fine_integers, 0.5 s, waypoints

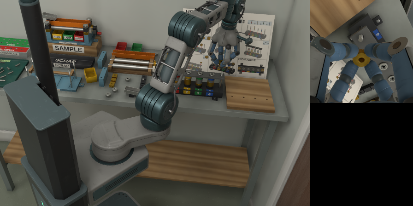R 638 11 170, 0 0 -100, -80 60 0, 21, tips 0 -20 156, 20 0 157, 0 21 157, -21 0 157. Base. Camera -379 -703 963, 51 56 -65, 76 -65 3
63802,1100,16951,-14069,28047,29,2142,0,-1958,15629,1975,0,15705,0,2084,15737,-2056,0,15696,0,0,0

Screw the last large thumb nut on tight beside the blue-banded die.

63963,-15,17241,-19001,24925,-88,661,0,-920,15147,80,0,14727,0,66,14692,-89,0,14659,2,0,-1
